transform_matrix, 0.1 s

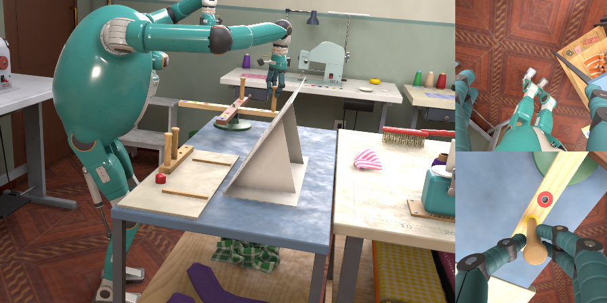R 607 -132 972, 0 3 -100, -29 96 3, 11, tips 0 -14 145, 12 13 146, -12 14 146. L 353 328 1076, 0 1 -100, 59 -81 -1, 126, tips 0 75 145, 12 -74 147, -12 -74 147. Base. Camera 280 -1950 1325, 9 95 -31, 100 -7 7
right matrix: -0.958 -0.286 0.000 0.607 -0.286 0.958 0.035 -0.132 -0.010 0.033 -0.999 0.972; gripper: 0.011; thumb: 0.000 -0.014 0.145; index: 0.012 0.013 0.146; middle: -0.012 0.014 0.146
left matrix: 0.809 0.588 -0.002 0.353 0.588 -0.809 0.006 0.328 0.002 -0.006 -1.000 1.076; gripper: 0.126; thumb: 0.000 0.075 0.145; index: 0.012 -0.074 0.147; middle: -0.012 -0.074 0.147
base: 0.000 0.000 0.000

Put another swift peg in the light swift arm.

right matrix: -0.958 -0.286 0.000 0.607 -0.286 0.958 0.035 -0.133 -0.010 0.033 -0.999 0.988; gripper: 0.017; thumb: 0.000 -0.018 0.145; index: 0.012 0.017 0.146; middle: -0.012 0.018 0.146
